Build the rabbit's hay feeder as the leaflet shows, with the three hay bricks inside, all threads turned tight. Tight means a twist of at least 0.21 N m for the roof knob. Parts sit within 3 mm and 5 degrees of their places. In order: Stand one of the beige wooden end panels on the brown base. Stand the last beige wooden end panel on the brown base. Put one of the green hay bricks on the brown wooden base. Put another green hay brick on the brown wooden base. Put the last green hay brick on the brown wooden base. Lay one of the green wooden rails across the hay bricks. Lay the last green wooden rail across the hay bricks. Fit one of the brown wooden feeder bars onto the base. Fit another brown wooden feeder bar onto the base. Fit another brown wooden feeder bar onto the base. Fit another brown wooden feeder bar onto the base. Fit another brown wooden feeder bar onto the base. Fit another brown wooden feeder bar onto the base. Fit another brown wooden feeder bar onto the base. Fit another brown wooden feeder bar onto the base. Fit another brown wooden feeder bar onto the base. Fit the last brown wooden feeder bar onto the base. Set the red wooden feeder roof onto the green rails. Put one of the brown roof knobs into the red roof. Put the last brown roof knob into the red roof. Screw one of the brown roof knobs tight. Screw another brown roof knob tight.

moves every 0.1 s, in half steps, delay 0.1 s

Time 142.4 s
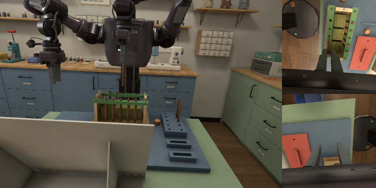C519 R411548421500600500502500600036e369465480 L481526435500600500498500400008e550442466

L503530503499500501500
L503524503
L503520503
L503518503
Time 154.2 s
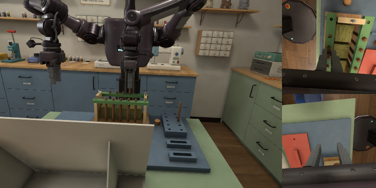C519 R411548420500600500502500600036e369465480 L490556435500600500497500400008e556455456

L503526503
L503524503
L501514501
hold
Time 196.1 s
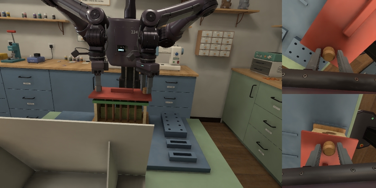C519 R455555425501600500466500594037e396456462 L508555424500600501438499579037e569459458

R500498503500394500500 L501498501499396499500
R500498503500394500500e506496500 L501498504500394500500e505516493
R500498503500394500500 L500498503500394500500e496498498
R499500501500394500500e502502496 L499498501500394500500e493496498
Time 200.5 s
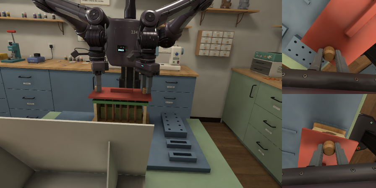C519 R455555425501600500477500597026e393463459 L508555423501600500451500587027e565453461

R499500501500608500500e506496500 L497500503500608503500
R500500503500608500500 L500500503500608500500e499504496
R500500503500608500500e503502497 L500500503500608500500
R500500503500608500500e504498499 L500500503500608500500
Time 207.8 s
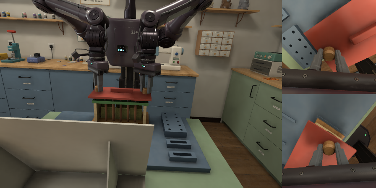C519 R455556425501600500448500586027e392464459 L508555424500600500428500569026e564452461

R500500503500608500500 L499500501500608500500e500504497
R500500503500608500500e506500497 L500500503500608503500
R500500503500608500500e507496499 L500500503500608503500e502506496
R500500503499608501500e503502497 L500500503500608500500e502508493
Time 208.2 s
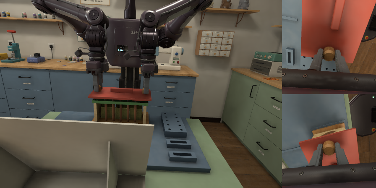C519 R455556424501600500529500596027e392464459 L508555423500600501503499600026e564452462

R500500503500608500500e504498499 L500500503500608500500
R498500504500608500500 L499500501499606501500
R498500504500608500500e497514494 L500500503499608501500
R500500503500600500500 L500500503499602501500
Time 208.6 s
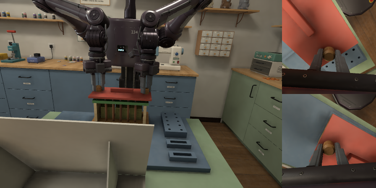C519 R455556424500600500590500543027e392464459 L508555423500600501576499565026e564451462

R500500503500562500500 L500500503499562501500
R500500503500522500500 L497500503500520500500
hold
hold
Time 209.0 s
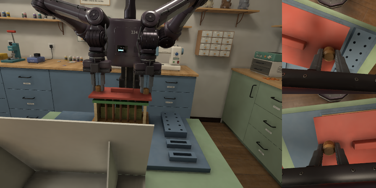C519 R455556424500600500600500496027e392466458 L508555423500600501597499522026e561448464

R500500503500500500510 L500500503499500501510
hold
hold
hold
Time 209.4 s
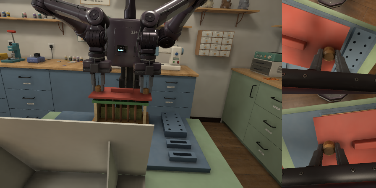C519 R455556424500600500600500495027e392466458 L508555423500600500598499522030e561448464

hold
R500498503
R500498503499492499500 L500498503500492500500
R500498503499456499500 L500498503500456500500
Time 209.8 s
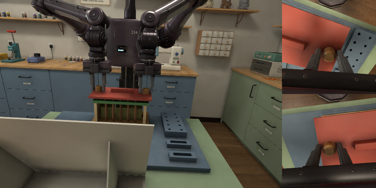C519 R455556425500600500600500496037e392466458 L508556424500600500598500522036e562449464

R499498501499420501500e510484502 L501498501500420500500
R501498501499404501500 L501498501500404500500
R501498501500400500500e513480505 L501500501500400500500
R500500503500400500500 L500500503500400500500
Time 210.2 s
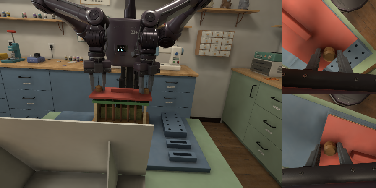C519 R455556425501600499589500546037e392464459 L508555423500600500574500567036e564452462

R501498501499400501500 L499498501500398500500
R500498503499400501500e514482503 L500498503501400499500e503516489
R499498501500400500500 L501500501501400499500
R500500503500400500500e514482506 L500498503499400499500
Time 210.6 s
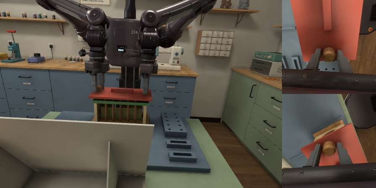C519 R455556425500600500532500595037e394460461 L508555423500600501505499600036e567456460

R500500503499400501500 L500500503499400499500
R500498503499400501500 L500500503500400500500
R500498503500400500500e517480506 L500498503500400500500e505516490
R499498501500400500500 L501498501500400500500
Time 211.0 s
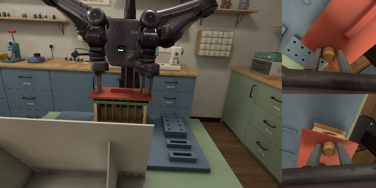C519 R455556425500600500456501590037e397456462 L508556424500600501434500575036e569461458

R499498501500400500500e507496499 L500498503500400500500
R500500503500400500500 L499500501500398500500e499512493
R500500503499400501500e503504497 L500500500499400499500e493496498
R500498503499400501500 L500498503499400499500
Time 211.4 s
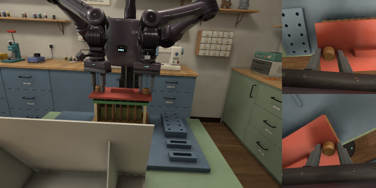C519 R455556425501600500406500533037e399452464 L508555423500600501400500507036e571464457

R500498503500400500500e503500497 L498498504500400500500e499506496
R501498501500400500500e499506496 L500498503501400501500e493494498
R500500500500400500500 L501498501501400499500
R499500501500400500500e502504496 L500498503501400499500e497506494
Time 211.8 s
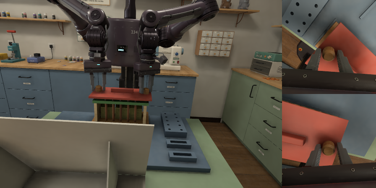C519 R455556425500600500409500458037e398453464 L508555424500600500424500435036e570463457

R500498503500400500500 L500500503500400500500e494496500
R500498503500400500500e501502499 L500500503500400500500
R500498503500400500500e499506496 L500498503500400500500e499506496
R500498503500400500500 L500498503500400500500e493496498
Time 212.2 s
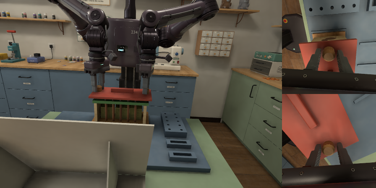C519 R455556425500600500465500406037e399452464 L508555424500600501491501400036e570464457

R499500501499400501500e503502497 L499498501499398499500
R500500503499400501500 L500498503500398500500e499508496
R500498503500408500500e499508496 L500500503500406500500e494496500
R501498501500444500500 L501500501500444500500
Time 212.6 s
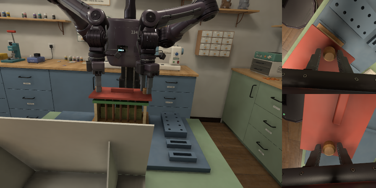C519 R455556425500600500540500408037e399452464 L508555423500600500564500423036e571464457

R499500501500480500500 L499498501500482500500
hold
R500498503500500500463 L500500503500500500463
hold
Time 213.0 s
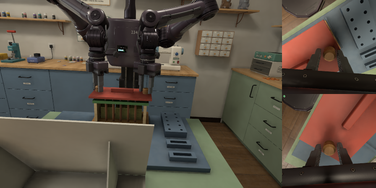C519 R455556424500600500562500422037e398453464 L507555423500600500581500441036e570463457

hold
hold
L500498503
hold
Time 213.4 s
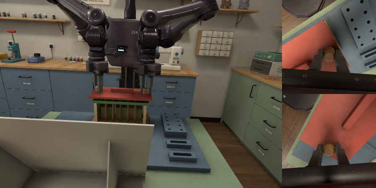C519 R455556425500600500562500422027e398453464 L508556423500600500581500441026e570463457

R500500503500508500500 L500498503500508500500
R500500503500546500500 L500498503500546500500
R500500503500588500500 L500498503500588500500e487482504
R500500503499606499500 L500498503500604500500
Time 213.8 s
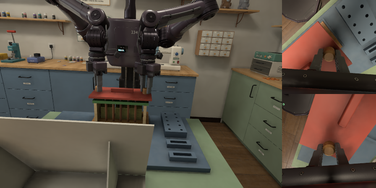C519 R455556425500600500541500409027e398454463 L508556423500600500564501423026e570463457

R500500503500608497500 L500498503500608500500
R499500501500608497500 L499498501500608500500e484478506
R500500503500608500500 L499498501499608501500
R501500501500608500500 L500498503499608501500
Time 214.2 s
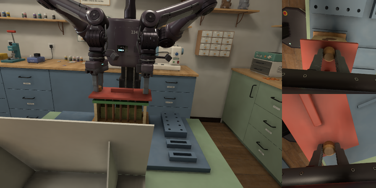C519 R455556425501600500460500408027e394459461 L508556424500600501487501401026e568458459

R501500501500608500500 L501498501499608501500e486478508
R500500500500608500500 L499498501499608501500
R499500501499608499500e496512496 L499498501499608501500e494496500
R499500501499608499500e504496502 L499498501499608501500
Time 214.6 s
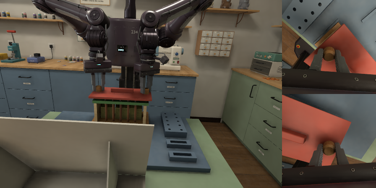C519 R455556425500600500405500468027e393464459 L508556424500600501418501443026e565453461

R500500500500608500500 L499498501499608501500e500504497
R501500501500608500500e503500497 L499498501499608501500
R499500501500608500500e504496499 L500498500500608503500e503506497
R499500501500608500500 L499498501500608503500
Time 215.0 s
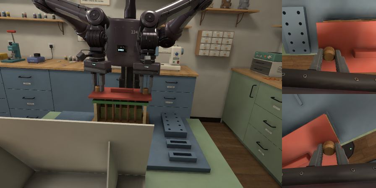C519 R455556425500600500413500549027e393464459 L508556424501600501403501523026e564453461

R499500501500608500500e503500500 L499498501499608501500e501504499
R499500501500608500500e506494500 L499498501499608501500
R500500503500608500500 L500498503500608503500e502506496
R500500503500608500500e504502496 L500498503501608501500e503508494
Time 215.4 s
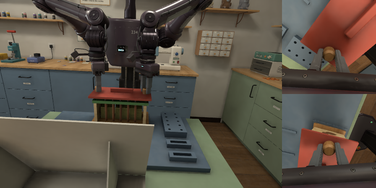C519 R455556425501600500478500598027e393464459 L508556423500600500452500588026e564453461

R500500503500608500500e504498499 L499498501500608500500
R500500503499608501500e503504497 L500498503500608500500e497502497
R500500503500608500500e504500499 L500498503500608500500
R499500501500608500500 L500498503501608501500e500508494
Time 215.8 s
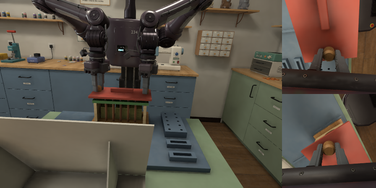C519 R455556425500600500557500582027e393464459 L508556423500600500532500595026e565453461

R500500503500608500500 L500498503500608500500
R500500503500608500500e496518493 L500498503499608501500
R498500504500600500500e500506497 L497498503499600501500
R498500504499560499500 L497498503500562500500
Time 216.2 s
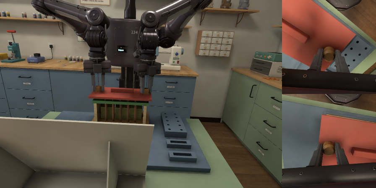C519 R455556424500600500599500514027e392466458 L508556423500600500591500540026e564452462

R500500503500520500500
R500500503500504500500
hold
L500498503
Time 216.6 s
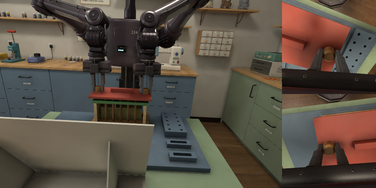C519 R455556424501600500600499495027e392466458 L508556423501600501597499523026e562450463

hold
hold
L501498504
hold
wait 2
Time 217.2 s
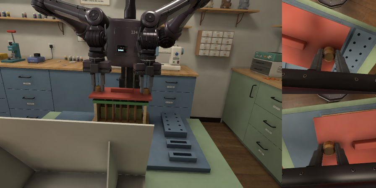C519 R455556424501600500600499496027e392466458 L508556424500600500597500524026e563450463

R500500503500500500510 L500498503500500500510
hold
hold
hold
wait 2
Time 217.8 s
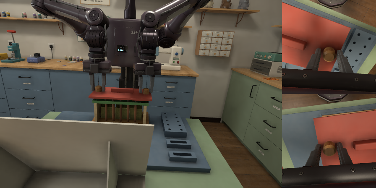C519 R455556425501600500600499496037e392467458 L508556424500600501597500524036e563450463

R501498501499476501500 L501500501500476500500
R500498503499432501500e508484503 L501500501500432500500
R500498503500402500500 L501498501500402500500
R500498503500394500500e510480505 L500498503500394500500
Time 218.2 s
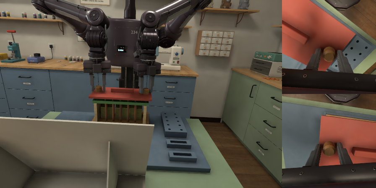C519 R455556425500600500595500530037e392465459 L508556424500600501583500555036e564452462

R500498503500394500500 L500500503500394500500
R500498500499394501500 L500500503500394500500
R499500501499394501500e514480506 L500500503500394500500
R500498503500394500500 L500498503499394499500
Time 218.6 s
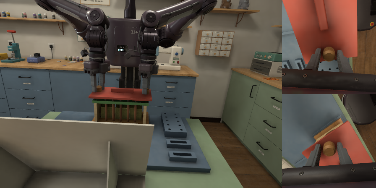C519 R455556424500600500543500590037e394461460 L508556424500600500516500599036e568457459

R501498504500394500500 L500498503499394499500e502516490
R500498503500394500500 L500498503500394500500
R499498501500394500500e518478508 L500498503500394500500
R501500501500394500500 L500500503500394500500
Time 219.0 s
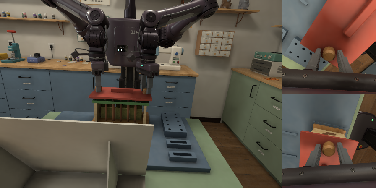C519 R455556425501600500463500593037e396456462 L508555424500600500439500579036e570461458

R500498503499394501500 L500500500500394500500e502514493
R500498503499394501500e504498499 L501500501500394500500e493496498
R500498503500394500500 L500498503500394500500
R499500501500394500500e500504497 L497498503500392500500e500508494
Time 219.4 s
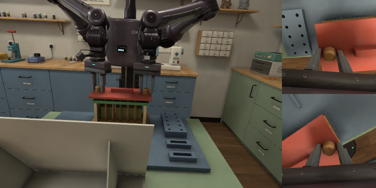C519 R455556425500600500407500537037e399453463 L508556424500600500400500509036e570463457

R500500500500394500500 L499498501500394500500e493496498
R501498501500394500500e499506496 L500498503501394499500
R500498503499394499500 L500498503501394499500e497502497
R499500501500394500500e500504497 L500500503500394500500e494496500
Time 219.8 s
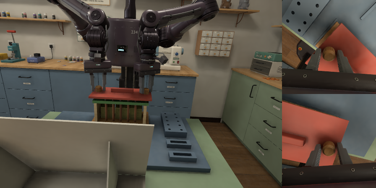C519 R455556425500600500410500457037e399453463 L508556424500600501426501433036e571464457

R500498503499394501500 L500498503499394499500
R500498503500394500500e499506496 L501498501500394500500e496500498
R500498503500394500500 L501500501500392500500e494496500
R500500503500394500500e504500499 L500498503500392500500
